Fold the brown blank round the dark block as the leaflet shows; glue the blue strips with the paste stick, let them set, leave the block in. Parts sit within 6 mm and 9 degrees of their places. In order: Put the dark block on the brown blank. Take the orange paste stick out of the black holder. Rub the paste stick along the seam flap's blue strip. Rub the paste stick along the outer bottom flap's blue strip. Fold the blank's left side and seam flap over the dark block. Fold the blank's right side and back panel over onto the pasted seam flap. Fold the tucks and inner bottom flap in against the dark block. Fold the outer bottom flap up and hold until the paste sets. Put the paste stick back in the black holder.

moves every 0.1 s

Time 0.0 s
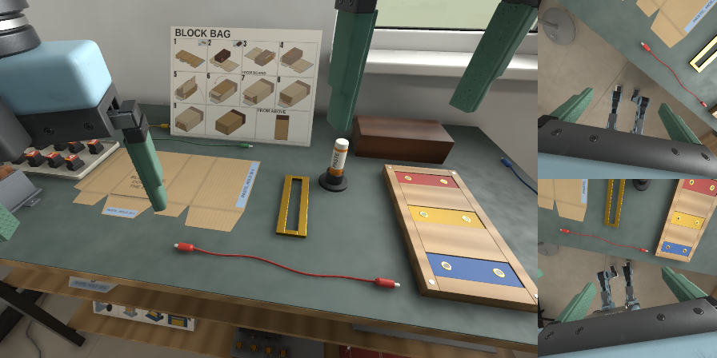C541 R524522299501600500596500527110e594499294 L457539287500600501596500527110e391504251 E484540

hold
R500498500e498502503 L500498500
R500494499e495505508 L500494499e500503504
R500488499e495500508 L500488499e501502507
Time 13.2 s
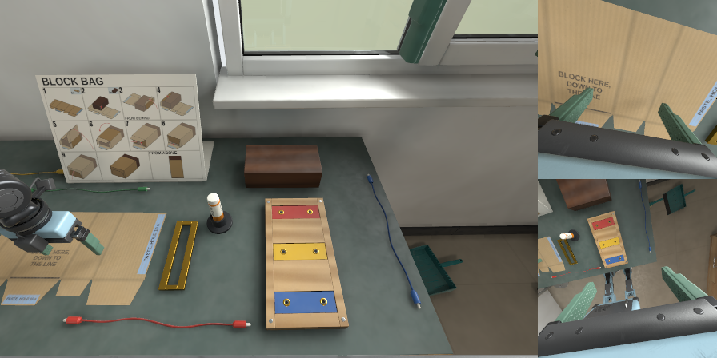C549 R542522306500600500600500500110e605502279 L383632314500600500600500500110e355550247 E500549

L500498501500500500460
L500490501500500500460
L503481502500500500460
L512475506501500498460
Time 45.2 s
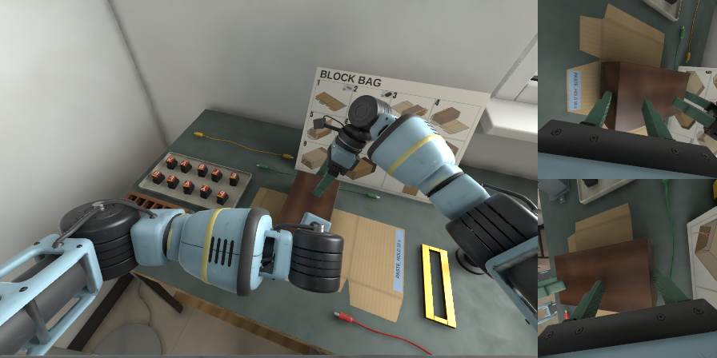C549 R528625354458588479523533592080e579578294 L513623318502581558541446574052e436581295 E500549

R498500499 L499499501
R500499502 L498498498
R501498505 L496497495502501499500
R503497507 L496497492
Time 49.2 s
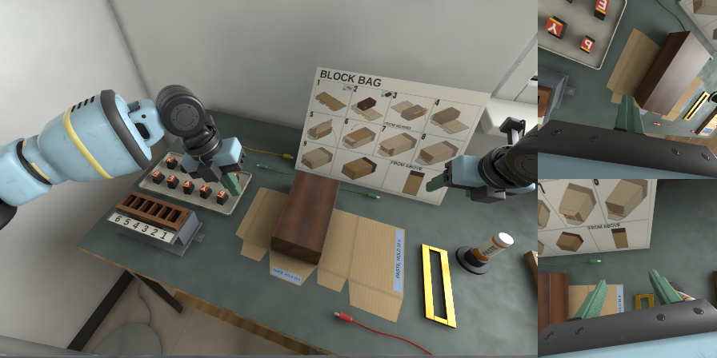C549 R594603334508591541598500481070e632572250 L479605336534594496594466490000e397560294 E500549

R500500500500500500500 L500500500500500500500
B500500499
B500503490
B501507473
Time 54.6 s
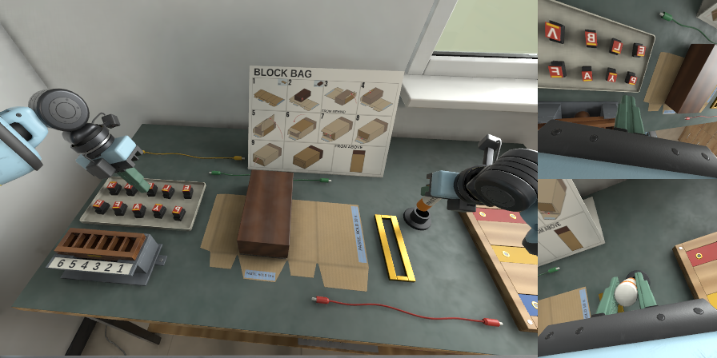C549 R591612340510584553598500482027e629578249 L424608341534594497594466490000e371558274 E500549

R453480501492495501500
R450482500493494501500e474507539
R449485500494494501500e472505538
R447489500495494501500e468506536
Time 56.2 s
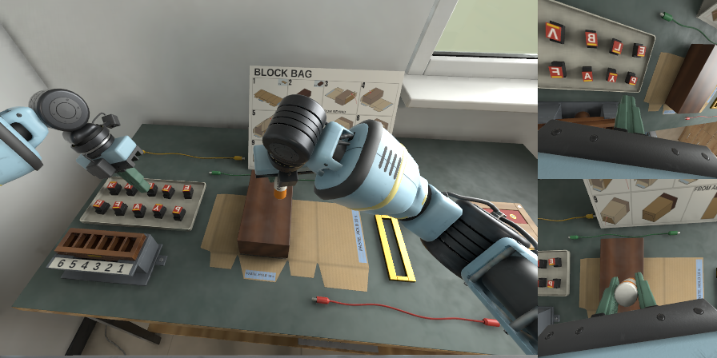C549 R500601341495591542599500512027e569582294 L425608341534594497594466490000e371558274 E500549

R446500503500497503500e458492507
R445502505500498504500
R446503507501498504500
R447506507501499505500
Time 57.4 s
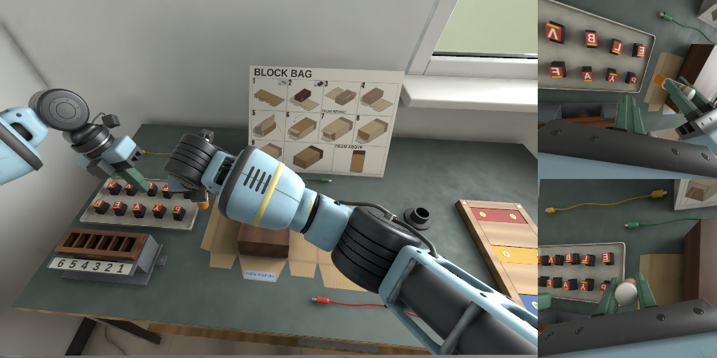C549 R454619346481588543598513516027e534582291 L425608341534594497594466490000e371558274 E500549

hold
hold
R501508498
R500516496500501500500
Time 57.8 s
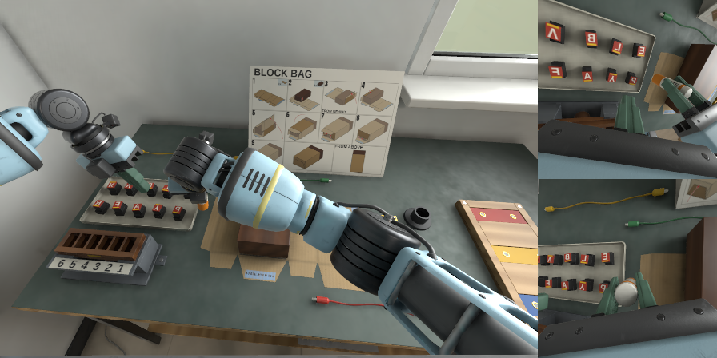C549 R454621345481588543598513516027e534582290 L425608341534594497594466490000e371558274 E500549

R500517497
R500511499
R500508499
R500507499
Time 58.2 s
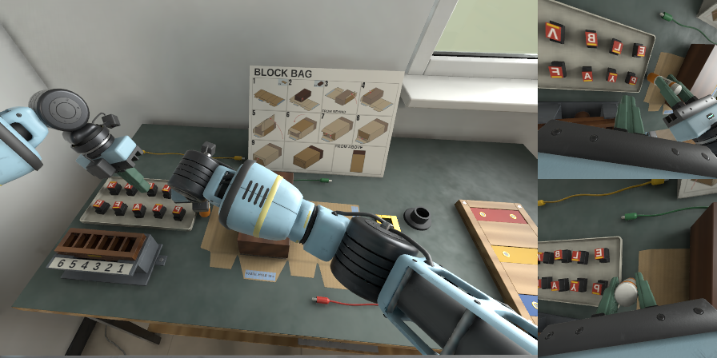C549 R454627345481588543598513515027e534585289 L425608341534594497594466490000e371558274 E500549

R500504500
hold
hold
R501502500
R502501500
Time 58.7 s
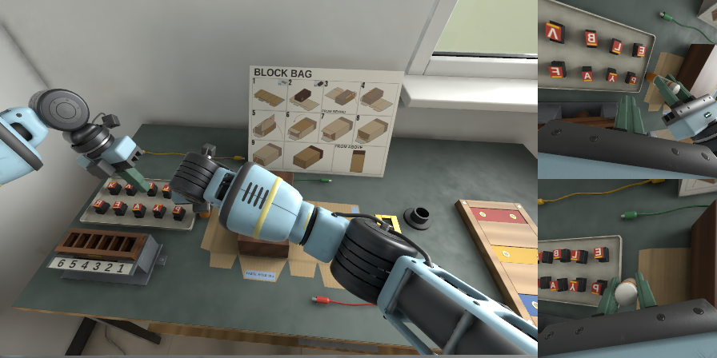C549 R454627344481588543598514516027e534585288 L425608341534594497594466490000e371558274 E500549

R505501500
R507501500
R506499500
R505497500
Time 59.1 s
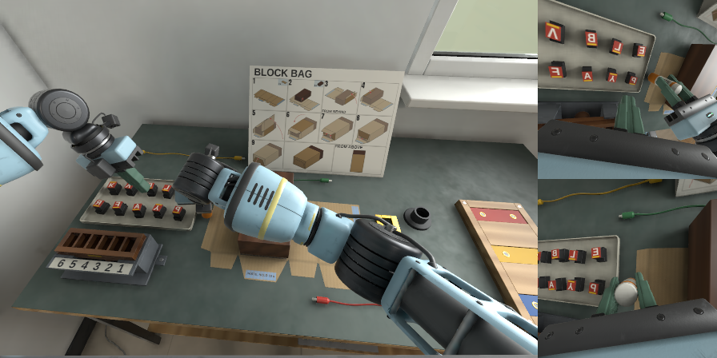C549 R456627344481588543598514515027e536586289 L425608341534594497593466490000e371558274 E500549

R504494500
R503492500
R503493500
R503493499
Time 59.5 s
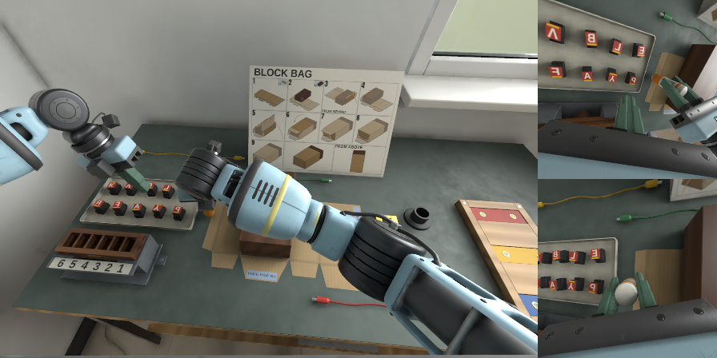C549 R458625344481588543598513515027e538586289 L425608341534594497593466490000e371558274 E500549

R505494499
R507495500
R507496500
R506496499
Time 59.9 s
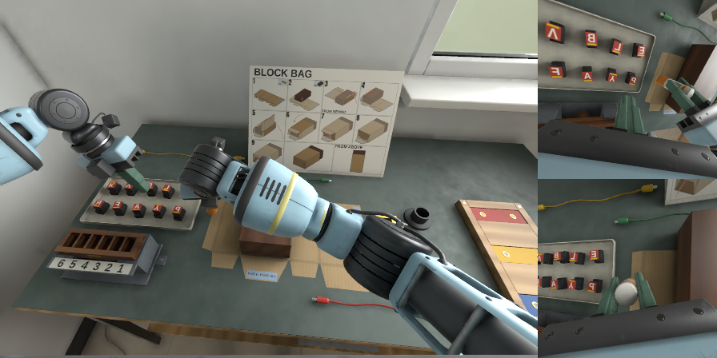C549 R460622344481588543598514515027e540586290 L425608341534594497594466490000e371558274 E500549

R504490498
R502483496500499499500
R500481486500497498500e503493505
R500485474500496497500
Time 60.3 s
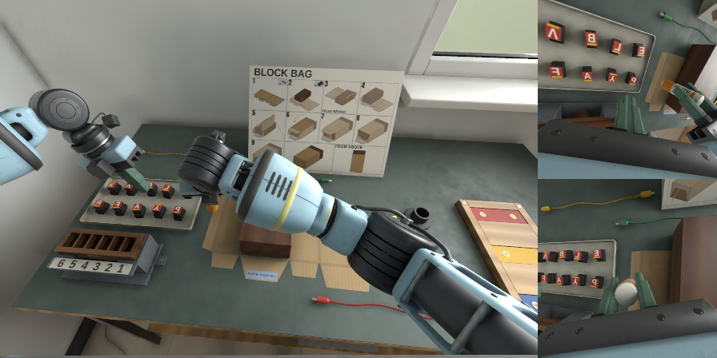C549 R461616341481588543598512517027e542584291 L425608341534594497593466490000e371558274 E500549

R503489462500494495500
R507493453499492494500
R511499449499491494500
R515505449500491495500e515513495 L501501499
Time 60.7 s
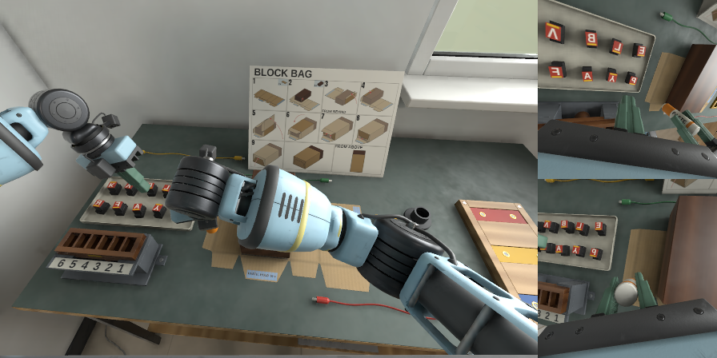C549 R464613322483590541596505528027e546588290 L425608341534594497593466490000e371558274 E500549

R520508453500492496500e519513495 L506506496
R524511461499493497500e522513493 L512511492
R529514473499495498500e529513492 L520518486
R533516485499496499500e536512492 L525524482
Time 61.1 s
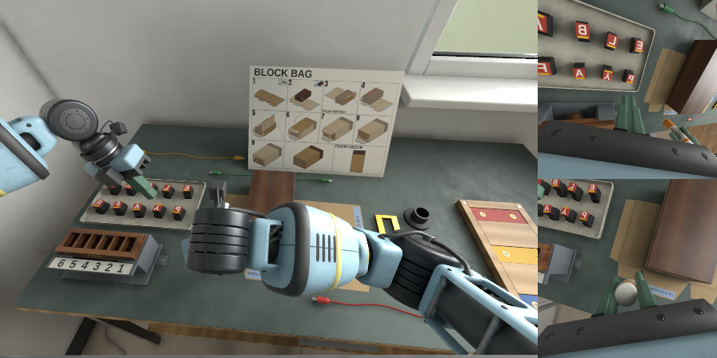C549 R474617306483590539593501538027e556593287 L430613338534594497594466490000e371560273 E500549

R531516493499497500500e535510492 L527526481
R524516497e529507493 L526524482
R513516500 L522520485
R505515500 L517517487
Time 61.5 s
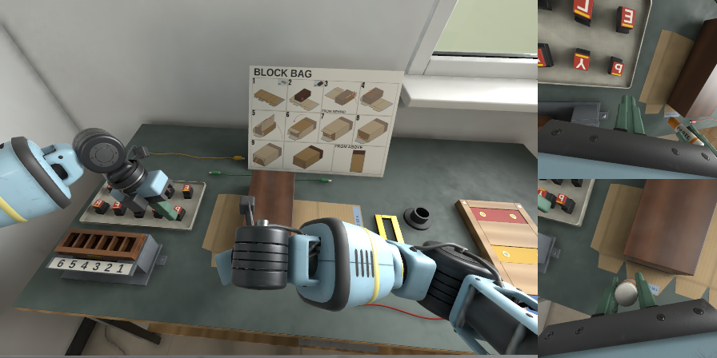C549 R484624304482591538592502540027e568597284 L440623330534594497594466490000e372565273 E500549

R501512500 L512512491
R500508500 L508507495
R500504500 L504504497
hold
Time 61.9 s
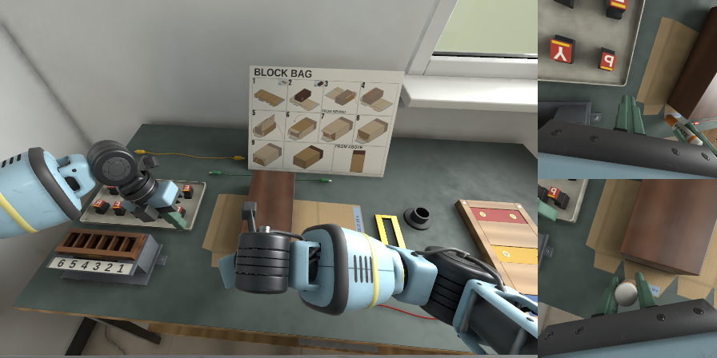C549 R484627304482591538592502540027e568598283 L444627327534594497594466490000e373567273 E500549

hold
hold
R499492501 L493492506
R498483502 L485485512
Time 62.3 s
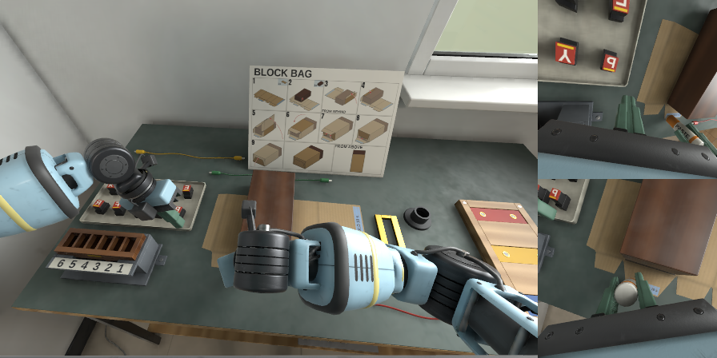C549 R484625304482591538592502540027e568598283 L442624329534594497594466490000e373567273 E500549

R491479503 L478478517
R482482504500501499500 L475475519
R470484508500503499500 L475475520e498485503
R462486513500504500500 L477478518
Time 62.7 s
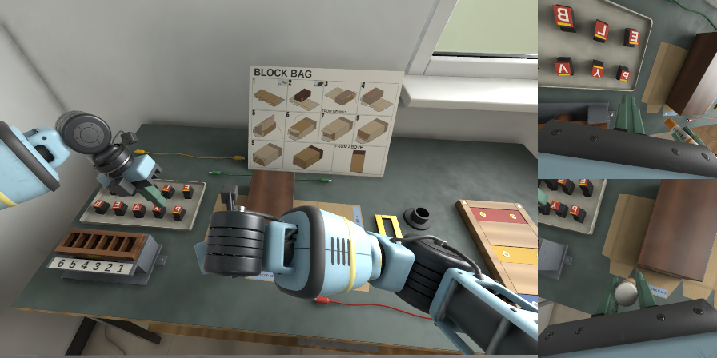C549 R475618307484591538593501538027e559594287 L432615337534594497593466490000e371562273 E500549

R462489523500505501500 L481481515
R468493532501506503500 L485486511500501500500
R473495542501508505500e477485507 L490490508
R476498547501509506500e480485506 L494494505500500500500
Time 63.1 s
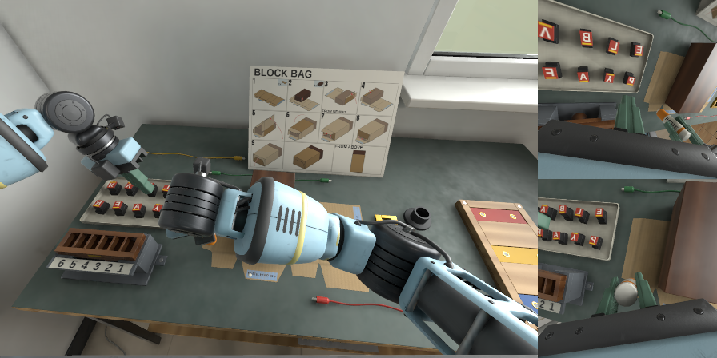C549 R461615322484590540596505528027e544588289 L426609341534594496593466490000e371558274 E500549

R480503549500509506500e481487504 L497497502
R483508547500508506500
R490514540501506505500
R495516531501504503500
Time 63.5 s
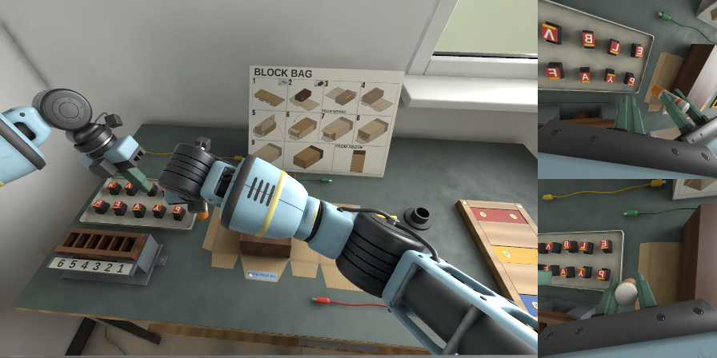C549 R455619340482589542598511518027e536584290 L426608341534594496593466490000e371558274 E500549

R498514521501503502500
R500510514501502502500
R500505507
hold
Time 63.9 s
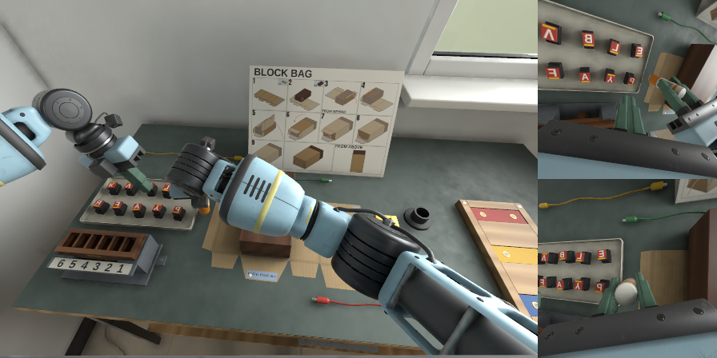C549 R455623345481588543598513516027e534584289 L426608341534594496593466490000e371558274 E500549

hold
hold
R502505500
R503510500500501500500
R502510500
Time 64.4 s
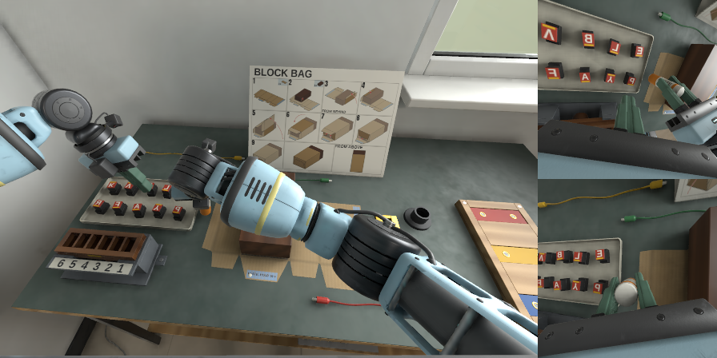C549 R455625345481588543598513515027e535585289 L426608341534594496593466490000e371558274 E500549

R501508500
R500506500
R500505500
R501502499
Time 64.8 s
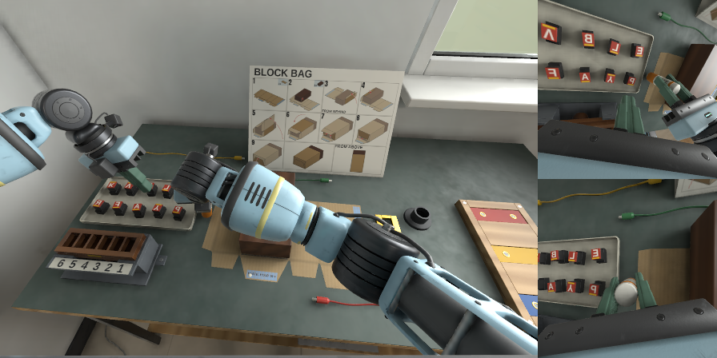C549 R455627345482588543598513515027e535585288 L426608341534594496593466490000e371558274 E500549

R503502499
R505501500
R506501500
R505499500
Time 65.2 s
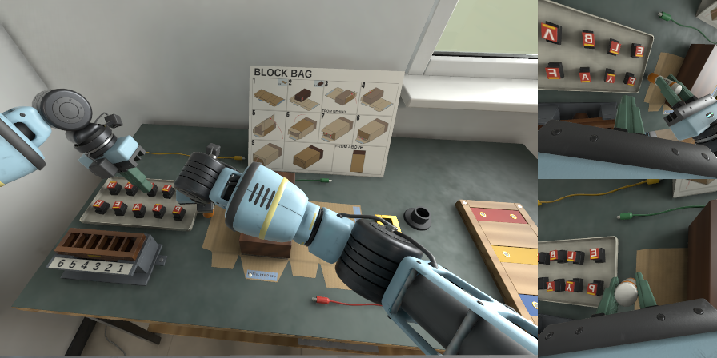C549 R457627344481588543598514515027e537586288 L426608341534594496593466490000e371558274 E500549

R504498500
R504496500
R503495499
R503494499
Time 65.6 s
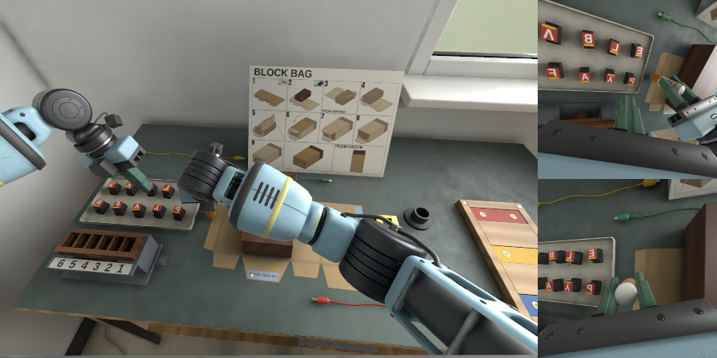C549 R458626344482588543598513515027e538586289 L426608341534594496593466490000e371558274 E500549

R503495500
R504496500
R505496499
R505496499
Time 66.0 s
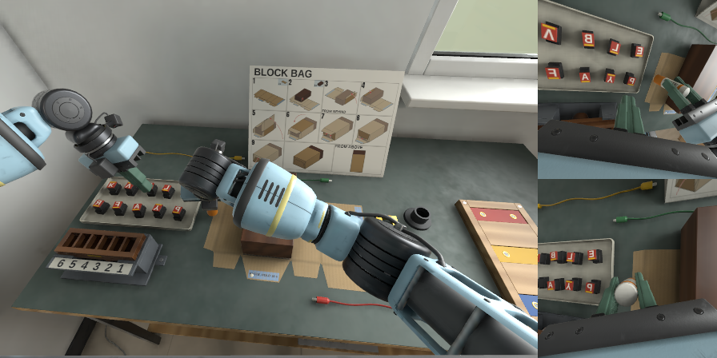C549 R460624344482588543598513515027e540586289 L426608341534594496593466490000e371558274 E500549

R504496500e506498503
R504497500e506497503
R505497500
R505498499
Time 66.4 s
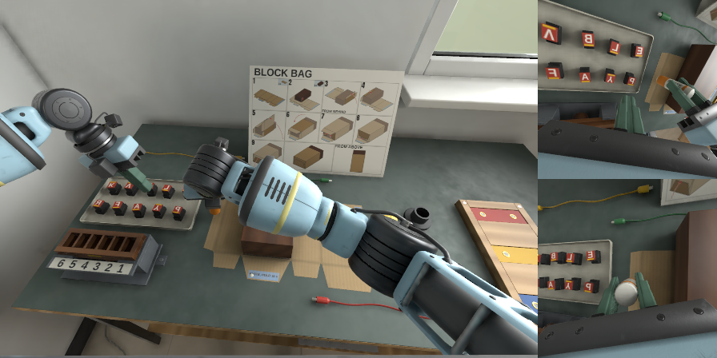C549 R462622344482588543598513515027e542586290 L426608341534594497593466490000e371558274 E500549

R505498499 L500500500
R503499499
hold
hold
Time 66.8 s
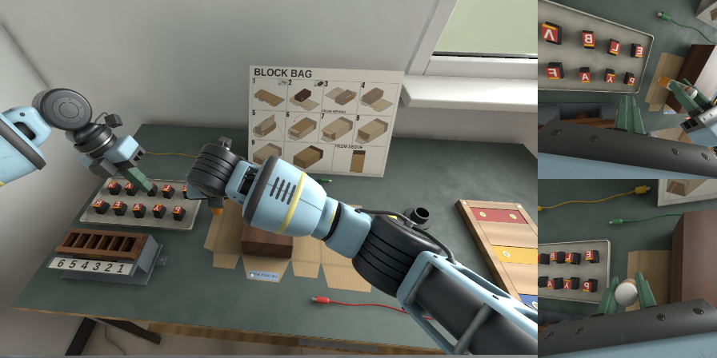C549 R463622344482588543598513515027e543586291 L426608341534594496593466490000e371558274 E500549

hold
R491501502500497497500
R482503503499495494500
R478504503499494492500
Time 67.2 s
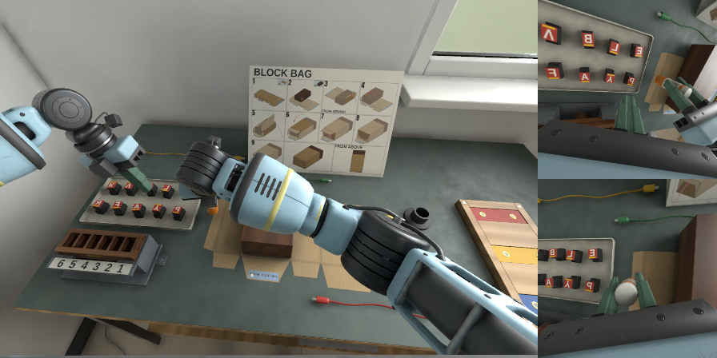C549 R458623344485590541598508519027e538584291 L426608341534594496593466490000e371558274 E500549

R481503502500495493500
R490501501500497496500
R497500501
hold
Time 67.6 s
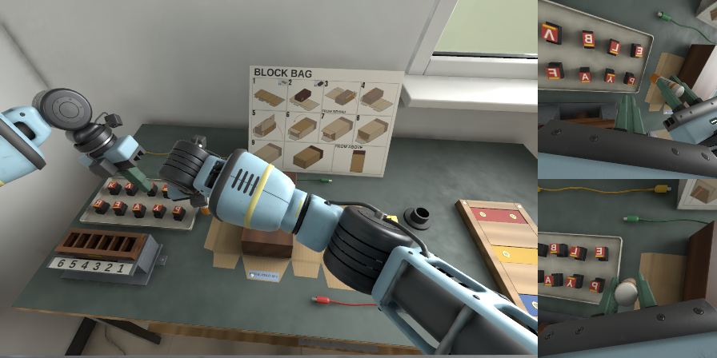C549 R455624345488590541597502523027e531580290 L426608341534594496593466490000e371558275 E500549

hold
R500504499
R500508499
R501509500501500500500
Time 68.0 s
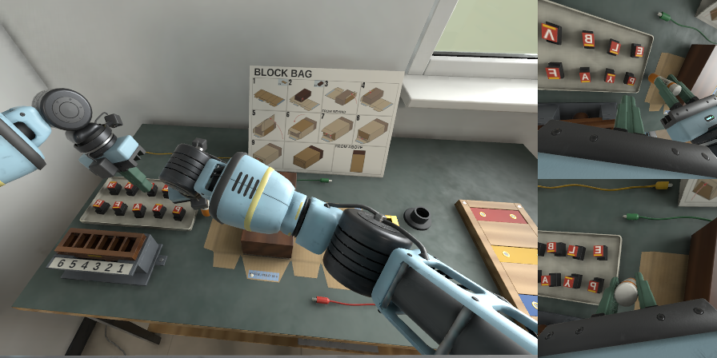C549 R455626345488590541597503523027e531581290 L426608341534594496593466490000e371558275 E500549

R501507500
R500505500
R500503500
hold
R500502500
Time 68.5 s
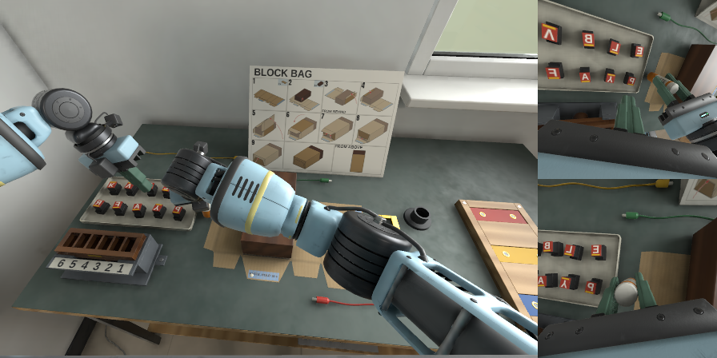C549 R455627345488590542597502523027e531582289 L426608341534594496593466490000e371558275 E500549

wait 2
R501502500
R502502500
R504501500
R505501499
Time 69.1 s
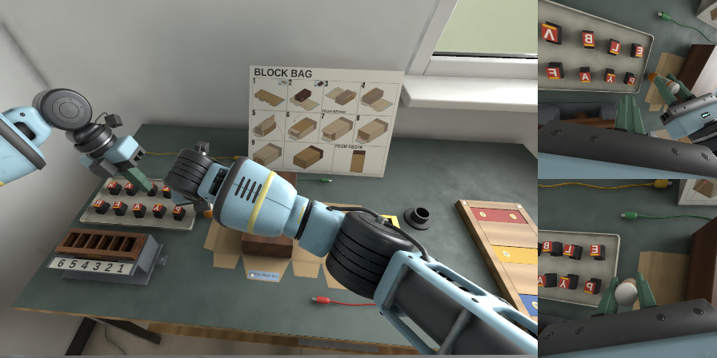C549 R456627345488590542597503523027e532582289 L426608341534594496593466490000e371558275 E500549

R505498499
R506495499
R507491500
R507490500
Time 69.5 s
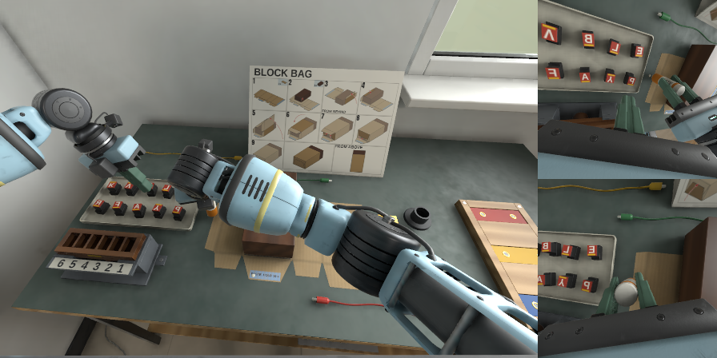C549 R458625345488590542597502523027e534583290 L426608341534594496593466490000e371558275 E500549

R507491499
R507493499
R507495499
R507496499
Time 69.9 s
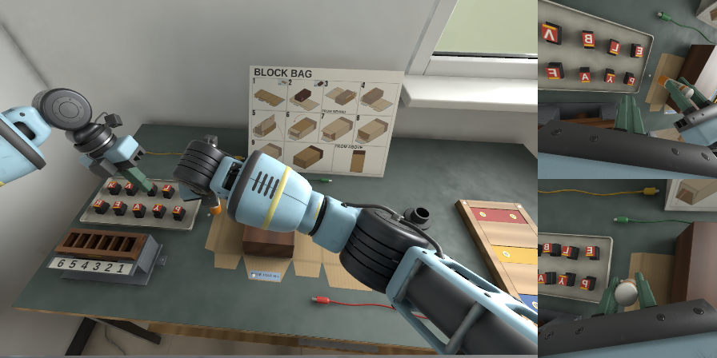C549 R461622344488590542597502523027e538583291 L426608341534594496593466490000e371558274 E500549

hold
R502500500
hold
hold
R495500490500498501500e502501500 L511500505495494501540
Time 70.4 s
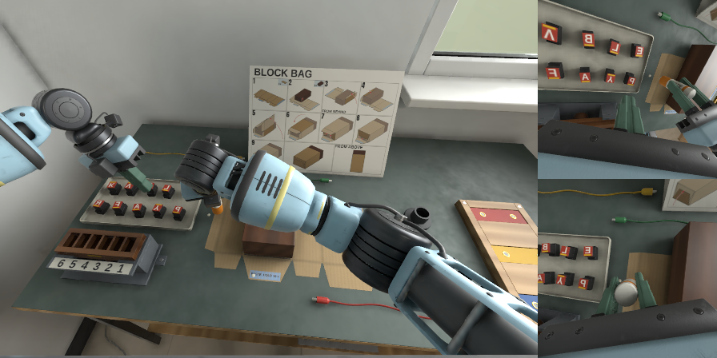C549 R462622344488590542597502523027e539583291 L426608341534594496593466490000e371558274 E500549

R490501479500496503500e504506498 L522499510491488501540
R487502473500495504500 L528498513489486501540
R487502471501495504500 L527498512488486501533
R487502472501496503500 L527498512489486502500
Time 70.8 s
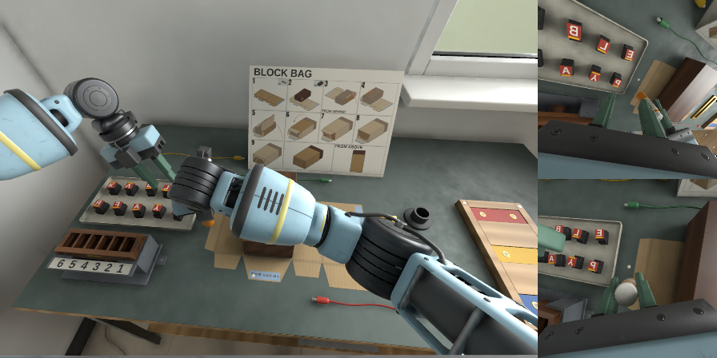C549 R457622333481589541595507530027e540587289 L436607346535593488593467513046e381559284 E500549

R489504477500497503500 L527499512489486502500
R493507487500498502500 L527499513489486501500
R498511496 L527498513489486501500
R500511500 L527497513489485501500e531495518
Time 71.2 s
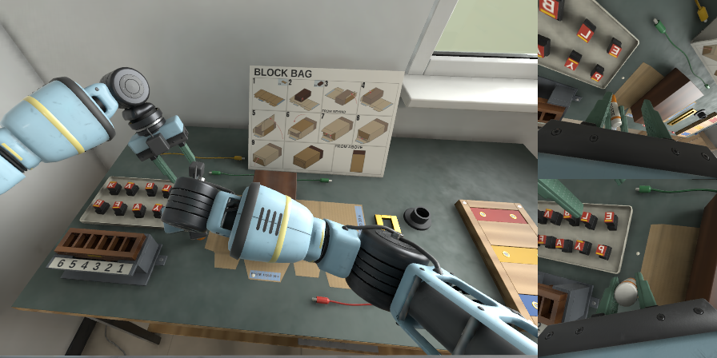C549 R454625327477588541594509533027e540590287 L448607351536591480589473538051e394559293 E500549

R500508500 L528498512489485502500
R500504500 L528498513489486502500
L528498513489486501500
L528498513489485501500
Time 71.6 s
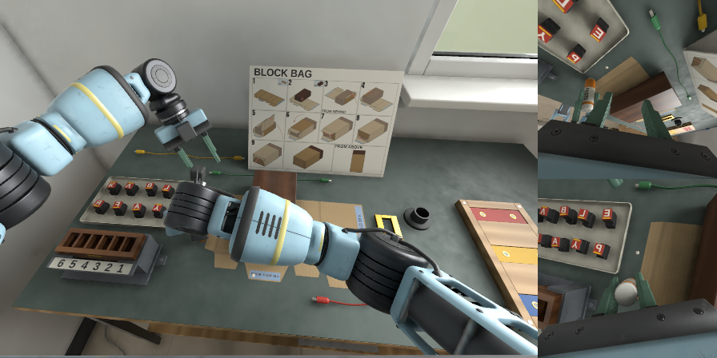C549 R454627327477588541594509533027e540591287 L460606357540588473579483560051e410557300 E500549

L529498512489485501500
L533500509490486501500
L537503505490487501500
L542507495492489501500
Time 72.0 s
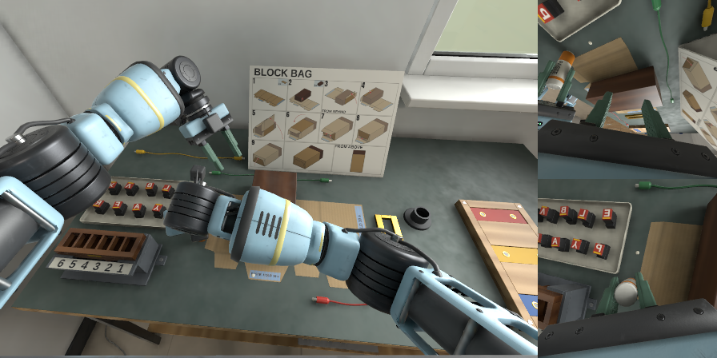C549 R454627327477588541594509533027e540591287 L474606360545583467564495577051e431555304 E500549

L544511485495493501500
L540515477e490516497
L536516475499499500500e489515497
L528518479e494514496
